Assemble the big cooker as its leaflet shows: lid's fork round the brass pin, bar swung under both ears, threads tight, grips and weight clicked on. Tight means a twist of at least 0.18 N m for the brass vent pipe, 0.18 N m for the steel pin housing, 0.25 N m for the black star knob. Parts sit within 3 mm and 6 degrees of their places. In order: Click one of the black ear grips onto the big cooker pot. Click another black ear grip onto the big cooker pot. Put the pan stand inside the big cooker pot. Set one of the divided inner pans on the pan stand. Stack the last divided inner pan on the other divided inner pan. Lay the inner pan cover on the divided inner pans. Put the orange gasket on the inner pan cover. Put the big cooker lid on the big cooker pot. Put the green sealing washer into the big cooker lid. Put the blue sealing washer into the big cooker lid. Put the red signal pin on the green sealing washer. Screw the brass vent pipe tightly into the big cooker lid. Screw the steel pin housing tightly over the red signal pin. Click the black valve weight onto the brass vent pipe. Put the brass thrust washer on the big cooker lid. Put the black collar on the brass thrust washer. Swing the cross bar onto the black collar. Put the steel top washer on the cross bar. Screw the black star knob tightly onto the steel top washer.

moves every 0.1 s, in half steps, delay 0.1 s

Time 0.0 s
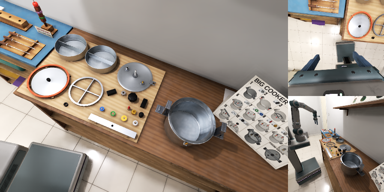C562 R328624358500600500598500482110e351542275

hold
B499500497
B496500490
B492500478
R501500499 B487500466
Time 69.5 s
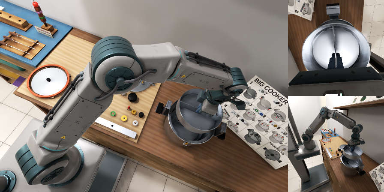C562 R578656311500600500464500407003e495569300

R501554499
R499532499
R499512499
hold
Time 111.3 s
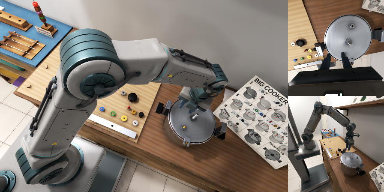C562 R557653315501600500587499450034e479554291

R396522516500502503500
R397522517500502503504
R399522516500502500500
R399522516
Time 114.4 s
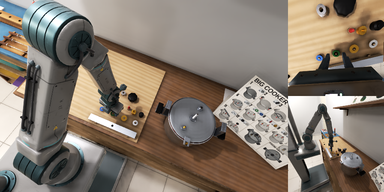C562 R481705326500600500585500447040e469561312

R500512500
hold
R500500500
R500500500500500500483
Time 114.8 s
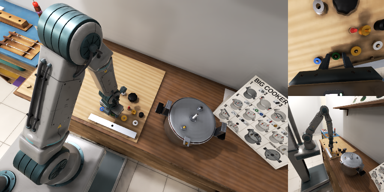C562 R481707326500600500585500447040e470562313

hold
hold
hold
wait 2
R500476500
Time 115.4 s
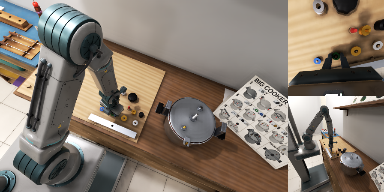C562 R481707326500600500585500447026e470562313

R500450500
R499428499
R499416499
R500410500
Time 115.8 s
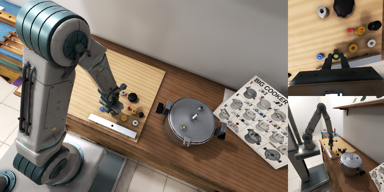C562 R481696326500600500585500447026e461552302

R500408500
R503410500
R511412501
R530416500500502500500
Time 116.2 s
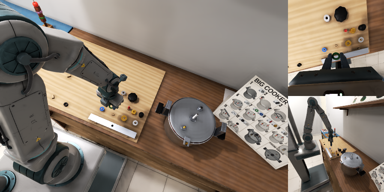C562 R482676326500600500585500447026e451544285

R551424500499506501500
R577444498499514501500
R598464498500518500500
R608482497500520500500
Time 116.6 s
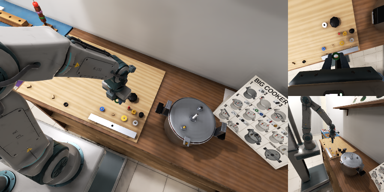C562 R494662326500600500581500441026e452543280

R611490497500518500500
R612494499500518500500
R612494499500518500500
R611494497499518499500
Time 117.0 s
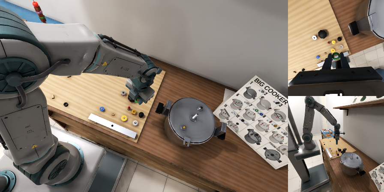C562 R517660326499600500572500431026e462547288

R609494499500518497500
R611494497501518499500
R611494497501518499500
R611494497500518500500
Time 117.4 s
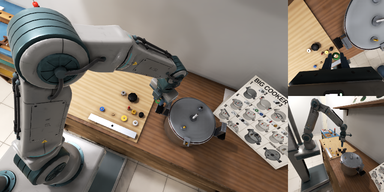C562 R541658325500600500562500422026e475554295

R609492499499518499500e563546532
R611492497499518499500e566552529
R611494497501518499500e570556524
R609496496501518499500e573562515
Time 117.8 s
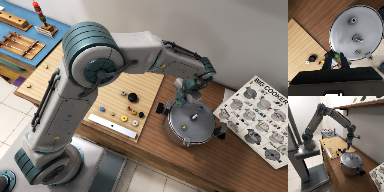C562 R564657325500600499552500414026e489565301

R605496497500518497500
R591500499500516500500
R574504498500514500500
R550510498
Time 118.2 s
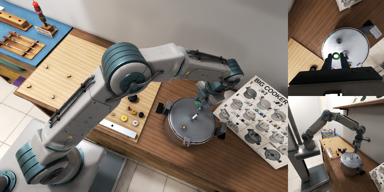C562 R584656324499600499541500409026e503578302

R527512500
R511508501
hold
hold
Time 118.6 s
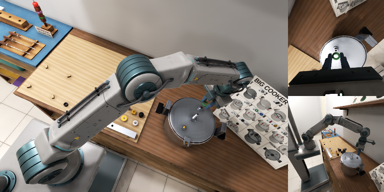C562 R590659324500600500539500408026e506582302

hold
hold
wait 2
R500518500
R501536501
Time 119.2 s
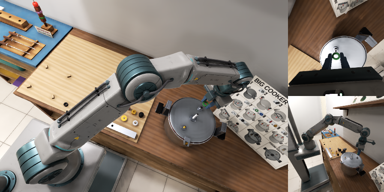C562 R590660324500600500539500408026e506582302

R501546501
R500544500
R500532500
R500520500
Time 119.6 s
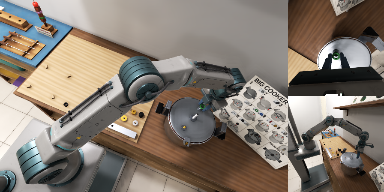C562 R590668324500600500539500408026e508585304

R500510500
hold
hold
hold
R500506500
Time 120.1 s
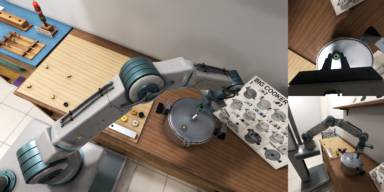C562 R590670324500600500539500408026e508585304

R500512500
R500512500
R500508500
R500504500
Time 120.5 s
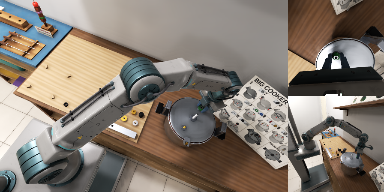C562 R590672324500600500539500408026e509586304

hold
hold
R500500500501500499513
hold
hold
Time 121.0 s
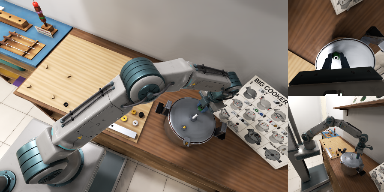C562 R590672324500600500539500408039e508586304

hold
hold
hold
R497474500
R490448501
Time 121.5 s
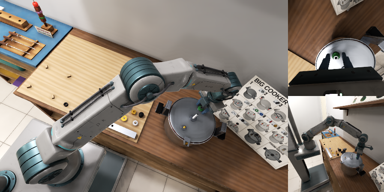C562 R590670324500600500539500408039e508585304

R470432503500498500500
R445434504499492501500
R417454507499484501500
R396476507500478500500
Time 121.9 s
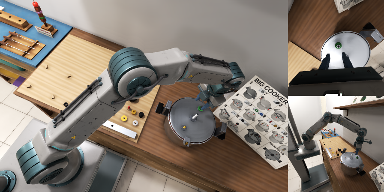C562 R579658325500600500544500410039e498573302

R388494507500476500500
R386500508500478500500
R386506508499478501500
R386506508499478501500
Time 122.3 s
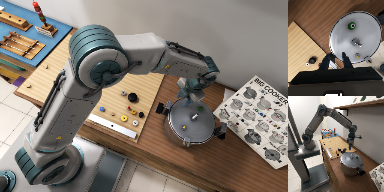C562 R556658327501600500558500419039e481559299

R388506507499478501500
R389504508500480500500
R389506508501480501500
R386506508500478503500
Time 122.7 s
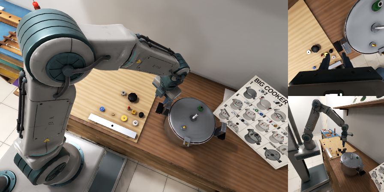C562 R532659329501600500570500429039e468550293

R388506507499478501500
R388504510500478500500
R388504510500478500500
R388506507499480501500
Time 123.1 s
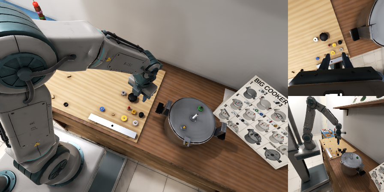C562 R508660330501600500581499441039e456545285

R388506507499480501500
R389506508500478503500
R389508508501478501500
R391516507500478500500
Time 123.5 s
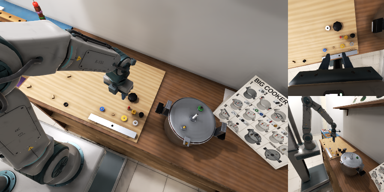C562 R485661332500600500589500454039e448542278

R401538506500480500500
R416562505499482501500
R443586505500488503500
R470600503
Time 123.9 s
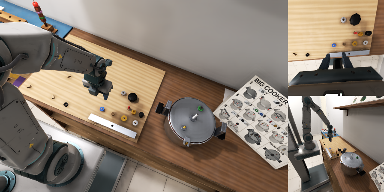C562 R467674333500600500594500466039e447544285

R490602501
R499594501
R500568500
R500542500
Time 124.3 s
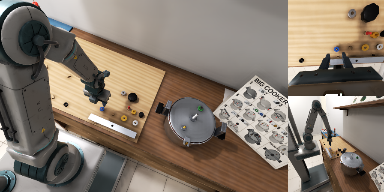C562 R465693333500600500594500466039e453552304

R501518499
R500506500
hold
hold
hold
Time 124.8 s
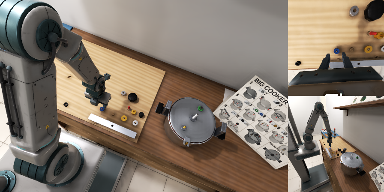C562 R465695333500600500594500466039e454553306

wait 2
R500514497
R502532496
R502546496
R503548497
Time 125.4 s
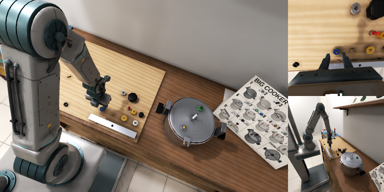C562 R465701333500600500594500466039e457557312

R501538499
R500524500
R500512500
hold
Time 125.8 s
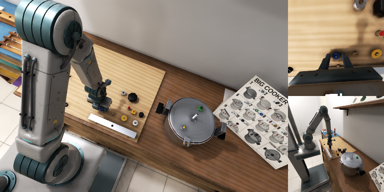C562 R466707333500600500594500466039e460561317

hold
R500500500499500499482
hold
R500500500500500500500
